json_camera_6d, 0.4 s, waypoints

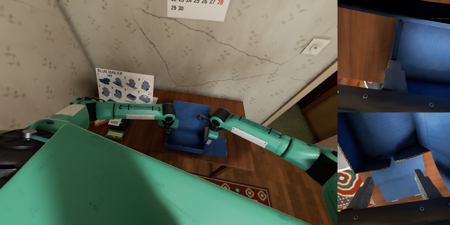R 240 142 781, 0 57 82, 31 -78 54, 73. L -3 117 825, 0 57 82, 98 16 -11, 0. Base. Head 22 55. Camera 831, 1 -58 -82
{"right": {"position": [0.240, 0.142, 0.781], "rotation": [-0.950, -0.256, 0.181, 0.314, -0.778, 0.544], "gripper": 0.073}, "left": {"position": [-0.003, 0.117, 0.825], "rotation": [0.189, -0.807, 0.559, 0.982, 0.157, -0.105], "gripper": 0.000}, "base": [0.000, 0.000, 0.000], "head": [0.382, 0.959]}

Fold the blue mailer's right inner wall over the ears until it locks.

{"right": {"position": [0.303, 0.151, 0.778], "rotation": [-0.646, -0.627, 0.435, 0.763, -0.528, 0.373], "gripper": 0.000}, "left": {"position": [-0.004, 0.125, 0.836], "rotation": [0.189, -0.809, 0.557, 0.982, 0.158, -0.104], "gripper": 0.000}, "base": [0.000, 0.000, 0.000], "head": [0.382, 0.959]}
